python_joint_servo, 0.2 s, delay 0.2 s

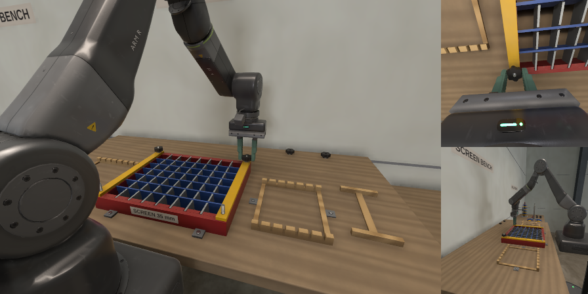R joints 10 47 83 0 50 169, 568 -158 65, 0 0 -100, -1 100 0, 32. Torso joints 495. Base. Camera -61 -279 345, 88 30 -36, 31 -95 -2
arm.servo_j([0.178, 0.816, 1.442, 0.001, 0.880, 2.950])
arm.gripper.move(0.032)
torso.move(0.495)
base.move(0.000, 0.000, 0.000)

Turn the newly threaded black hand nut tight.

arm.servo_j([0.178, 0.817, 1.442, 0.002, 0.881, 2.937])
arm.gripper.move(0.047)
